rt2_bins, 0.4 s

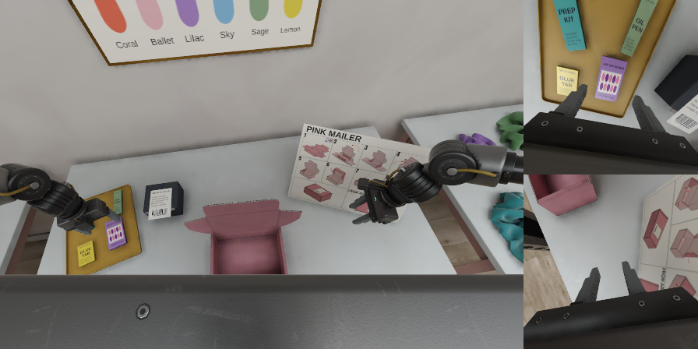R 375 -288 171, 0 35 -94, 100 0 0, 40. L 366 528 96, 0 0 -100, 46 -89 0, 81. Base. Head 0 59. Camera 120 -1 829, 51 0 -86, 0 -100 0

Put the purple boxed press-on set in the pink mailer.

0 128 128 128 128 128 128 161 129 127 85 128 128 128 80 128 128 128 128 128
